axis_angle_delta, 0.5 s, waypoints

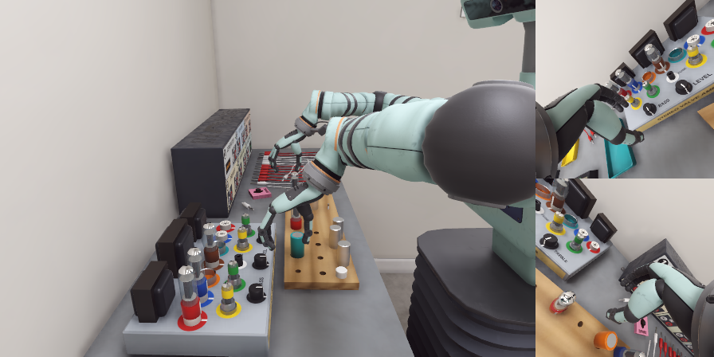R 492 -308 183, 0 0 -100, 100 0 0, 46, tips 13 10 104, 18 68 105, 4 68 105. L 491 93 183, 0 0 -100, -98 -18 0, 49, tips 13 -8 105, 17 -70 106, 3 -70 105. Base. Camera 493 618 494, 6 -94 -35, -100 -5 -3

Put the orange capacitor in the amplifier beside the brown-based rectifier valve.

right position: 0.0 -0.1 0.0; rotation: 0.98 -0.13 -0.17 0.5; gripper: 4.6; thumb: 0.0 0.0 0.0; index: 0.0 -0.1 0.0; middle: 0.0 0.0 0.0
left position: 0.0 -0.1 0.0; rotation: 0.99 -0.16 0.01 0.2; gripper: 5.0; thumb: 0.0 0.0 0.0; index: 0.1 0.0 0.0; middle: 0.0 0.0 0.0
base: -1.1 -8.5 0.0
